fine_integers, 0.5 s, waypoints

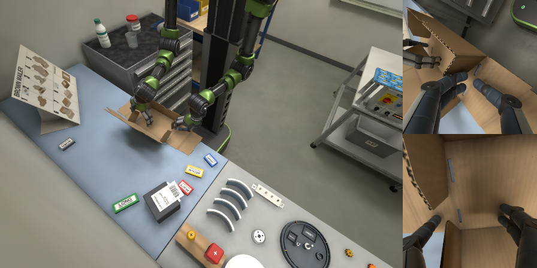R 524 -109 868, 10 2 -99, -6 100 1, 101, tips 0 -60 145, 12 59 146, -12 57 147. L 447 103 886, 29 -61 -74, -33 66 -67, 9, tips 0 14 145, 12 -12 146, -12 -13 147. Base. Camera 895 521 1711, -49 -29 -82, -59 80 7
52438,-10891,86849,-881,30413,251,10106,0,-6001,14502,1151,5904,14561,-1152,5725,14658,44656,10328,88615,-6281,27177,-10530,943,0,1416,14548,1151,-1183,14619,-1152,-1290,14691,0,0,0

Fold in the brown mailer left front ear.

52353,-10979,85899,-870,30405,310,9875,0,-5853,14569,1152,5735,14662,-1151,5703,14645,43582,6055,88072,425,29419,-11414,1121,0,1357,14599,1151,-1458,14676,-1151,-1344,14685,9,-13,-5
